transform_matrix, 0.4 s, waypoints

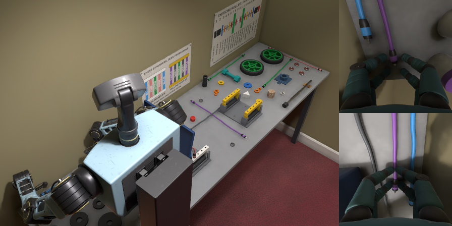R 507 -162 15, 0 4 -100, 99 -13 0, 1, tips 18 -9 132, 19 8 132, -19 11 130, -19 -13 130. L 522 247 18, 0 5 -100, -99 13 0, 28, tips 19 19 131, 19 -26 131, -19 -18 131, -19 18 131. Base. Camera -538 477 1447, 48 -55 -68, -76 -65 0
right matrix: 0.131 0.991 0.003 0.507 0.991 -0.131 0.041 -0.162 0.041 -0.002 -0.999 0.015; gripper: 0.001; thumb: 0.018 -0.009 0.132; index: 0.019 0.008 0.132; middle: -0.019 0.011 0.130; ring: -0.019 -0.013 0.130
left matrix: -0.126 -0.992 0.004 0.522 -0.991 0.126 0.049 0.247 -0.049 0.003 -0.999 0.018; gripper: 0.028; thumb: 0.019 0.019 0.131; index: 0.019 -0.026 0.131; middle: -0.019 -0.018 0.131; ring: -0.019 0.018 0.131
base: 0.000 0.000 0.000

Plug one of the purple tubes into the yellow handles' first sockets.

right matrix: 0.131 0.991 0.004 0.507 0.991 -0.131 0.042 -0.162 0.042 -0.002 -0.999 0.013; gripper: 0.000; thumb: 0.018 0.020 0.113; index: 0.019 -0.031 0.101; middle: -0.019 -0.025 0.105; ring: -0.019 0.024 0.105
left matrix: -0.123 -0.992 -0.013 0.517 -0.992 0.124 -0.036 0.211 0.037 0.008 -0.999 0.042; gripper: 0.022; index: 0.019 -0.019 0.131; middle: -0.019 -0.019 0.131; ring: -0.019 0.019 0.131
